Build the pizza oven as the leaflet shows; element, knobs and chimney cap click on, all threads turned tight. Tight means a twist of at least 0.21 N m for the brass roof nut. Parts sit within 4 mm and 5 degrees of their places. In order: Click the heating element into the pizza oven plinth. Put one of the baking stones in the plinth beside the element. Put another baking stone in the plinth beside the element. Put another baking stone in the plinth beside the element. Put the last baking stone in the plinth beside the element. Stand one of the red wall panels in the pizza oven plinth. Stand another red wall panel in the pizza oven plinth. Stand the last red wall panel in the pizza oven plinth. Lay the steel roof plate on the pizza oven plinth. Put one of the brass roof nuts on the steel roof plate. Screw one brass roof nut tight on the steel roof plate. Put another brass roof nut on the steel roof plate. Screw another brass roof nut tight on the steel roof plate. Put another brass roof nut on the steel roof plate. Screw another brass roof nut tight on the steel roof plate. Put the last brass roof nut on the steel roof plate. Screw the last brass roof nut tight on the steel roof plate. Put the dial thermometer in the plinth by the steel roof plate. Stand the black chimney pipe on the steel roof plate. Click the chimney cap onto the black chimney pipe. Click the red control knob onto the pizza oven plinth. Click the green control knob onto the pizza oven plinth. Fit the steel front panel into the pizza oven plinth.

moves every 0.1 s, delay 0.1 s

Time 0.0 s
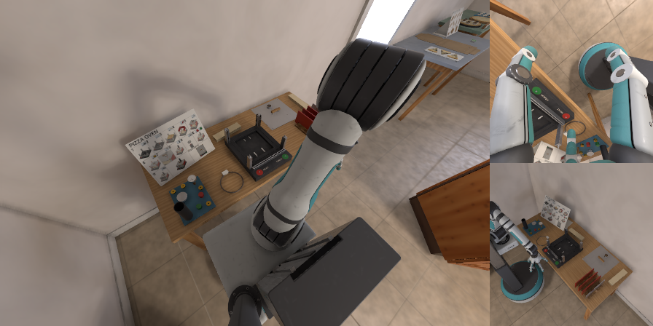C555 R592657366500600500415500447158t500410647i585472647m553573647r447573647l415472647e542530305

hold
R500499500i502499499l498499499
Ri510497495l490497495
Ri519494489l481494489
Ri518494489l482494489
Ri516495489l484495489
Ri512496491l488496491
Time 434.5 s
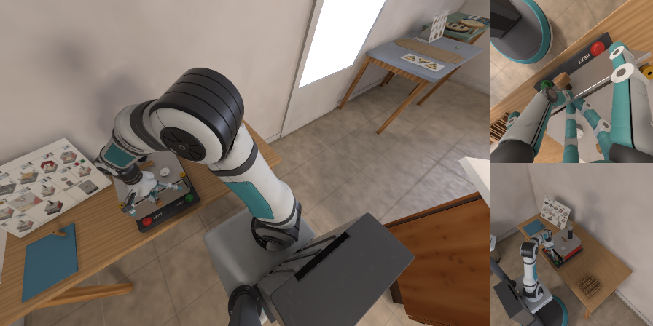C555 R406657319500600500445500583001t500492645i591470645m505507646r494507647l400468640e486535294

Rt499531473m480472471
hold
R502498500
Rt499531474
Rt499531474r519478479
R502498500t499531473
Rt499531473m480472470
R501498501t499531473
R498499506500500502500t499531473
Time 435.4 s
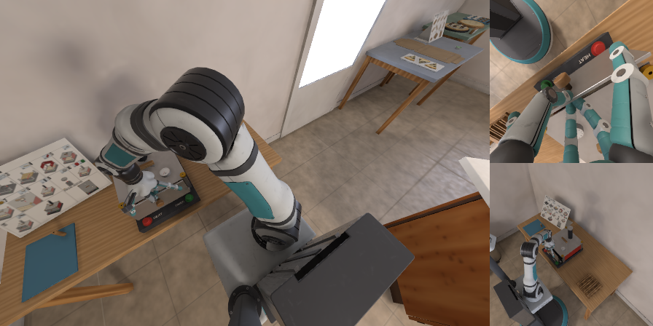C555 R406657319500600500445500583001t500492645i591470645m505507646r494507647l400468640e486535294

R496501511499500504500t499531473
R495505514499500505500t498531473
R494508515499500504500t498531474
R496506509t498531474
R500502503500500501500t498531474
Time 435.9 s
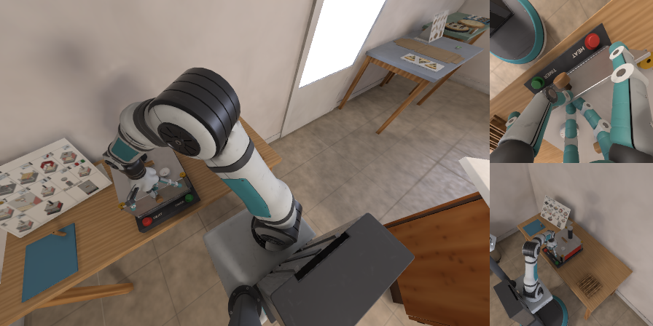C555 R403660325494600498445498583001t500492645i591470645m505507646r494507647l400468640e484536297

R502502499t498531474
R502504499t498531474r519479479
R502504500t498531474
R503501501t498531473
R504499501t498531473
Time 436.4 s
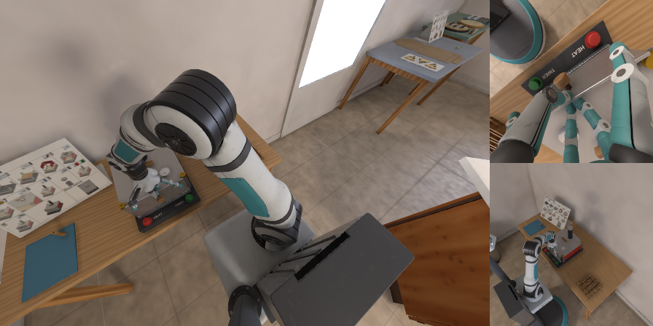C555 R403663325493600498445498583001t500492645i591470645m505507646r494507647l400468640e483537298

R503499501t498531473m479471469
R501500499501500499500t498531474
R499501498502500498500t498531474
R499502498502500498500t498531473
R499501498501500498500t498531473
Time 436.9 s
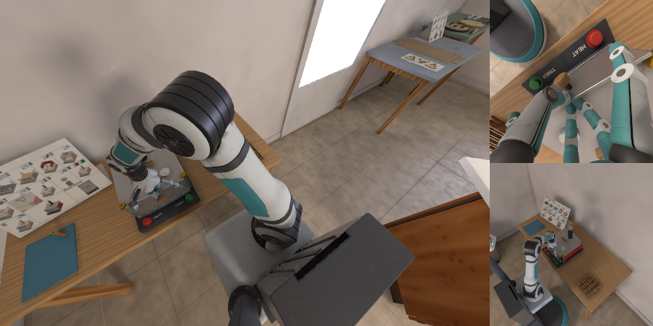C555 R403664325495600500445497583001t500492645i591470645m505507646r494507647l400468640e482538298

Rt498531474
Rt498531474
R501499500t498531474
Rt498531474
Rt498524481m483477478r514484486
Rt500509495m494491494r505494496
Rt500499500m500501500r500501500
Rr500501500
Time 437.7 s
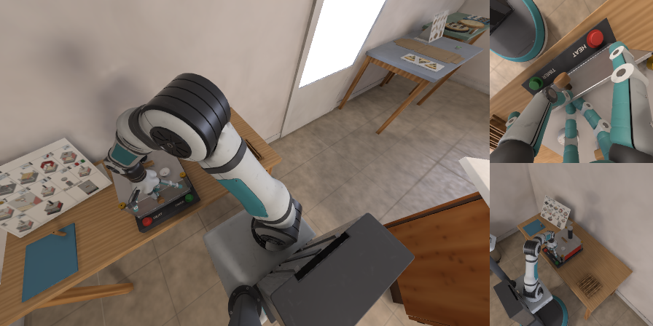C555 R403664325497600501445497583002t500491645i591470645m505507647r494507647l400468640e481538298

Rt500500499m500501500r499501500
Rr499502500
Rt500495501i510497494m502505500r498506500l494498496
Rt500491501i513496492m504507500r496508500l491497493
Rt500491501i513496492m505508500r496508500l491497493
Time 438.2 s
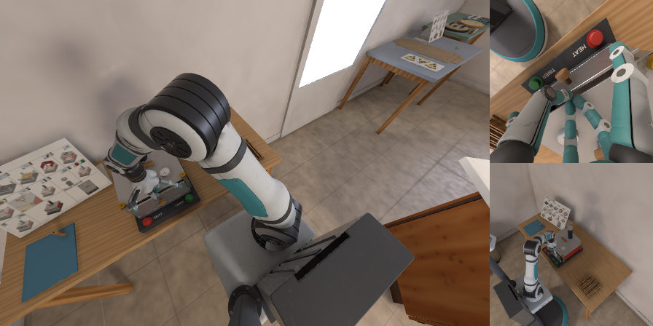C555 R402664325497600501445497583007t500489645i593470644m507508647r492508647l399468640e481538298

Ri512496491l493498494
Ri509497493m502503500
R502497499l496499497
R502492499l496498496
R502484499t500499500i503499497m501502500r499502500
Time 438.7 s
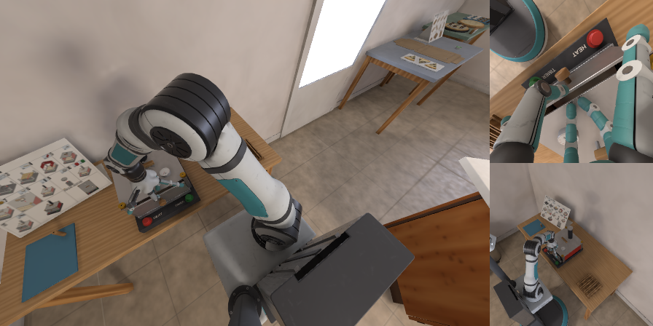C555 R403664325497600501445498583024t500480646i610464632m511516647r488516647l391465633e481538298

R502470498t500495500m503504500r497504500
R504458495t500492500m505507500r495507500
R510453486t500490500m507509500r494509500l499500499
R515455479t500489500m507510500r493510500
R515465480t500489500m507510500r493510500
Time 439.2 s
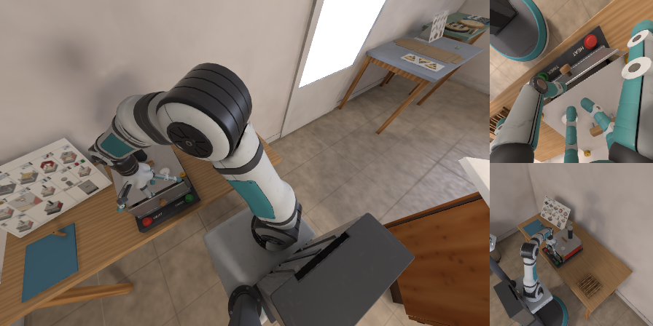C555 R404647322496600501445497583038t500473646i613463629m515522647r484522647l388463630e491533294

R511477485t500488500m507510500r493510500
R506489492t500488500m507510500r493510500
R503496497t500488500m507510500r493510500
Rt500489500m507510500r493510500
Rt500489500m507510500r493510500
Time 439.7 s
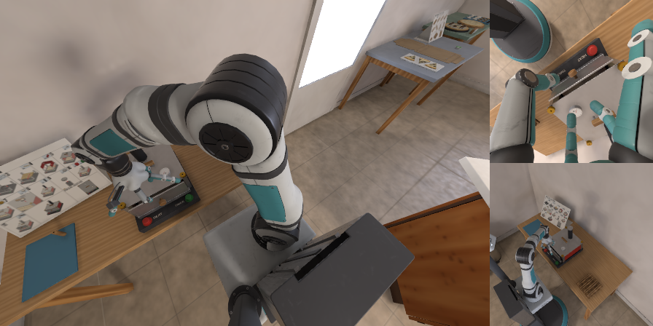C555 R409637315497600501445497583074t500455647i613463629m526536647r474536647l387463629e499529290

Rt500489500m507510500r493510500
Rt500489500m507510500r493510500
Rt500489500m507510500r493510500
Rt500489500m507510500r493509500
Rt500488500m507510500r493509500
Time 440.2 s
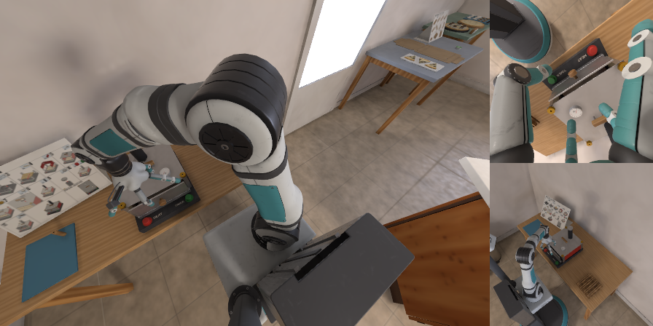C555 R409637315497600501445498583108t500438647i613463629m536550647r464550647l387463629e499529290

Rt500488500m507509500r493509500
Rt500488500m507509500r493510500
Rt500489500m507509500r493510500
Rt500491500m507509499r493510499
Rt500491500m506508499r494508499
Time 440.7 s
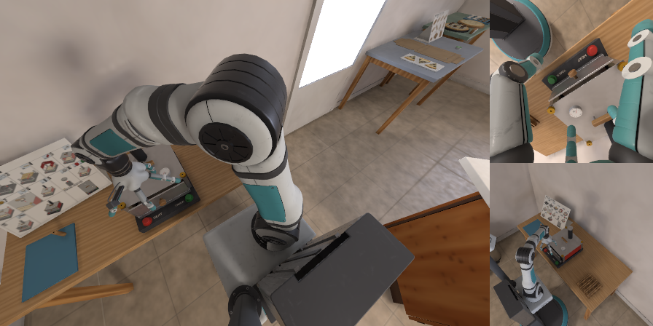C555 R409637315497600501445498583145t500419647i613463629m547565647r453565647l387463629e499529290

hold
Rm502503500r498502500
hold
hold
hold
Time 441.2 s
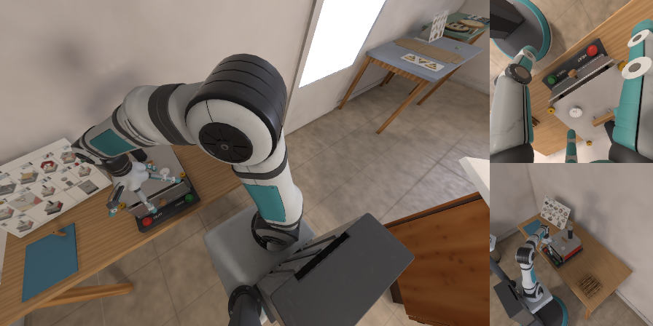C555 R409637315497600501445498583158t500410647i613463629m553573646r447573646l387463629e499529290

hold
hold
hold
hold
hold
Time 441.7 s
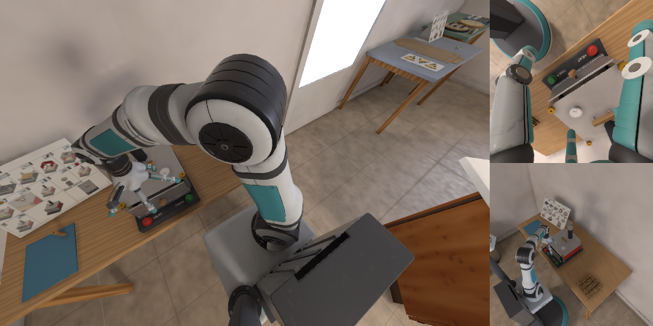C555 R409637315497600501445498583158t500410647i613463629m553573646r447573646l387463629e499529290

done
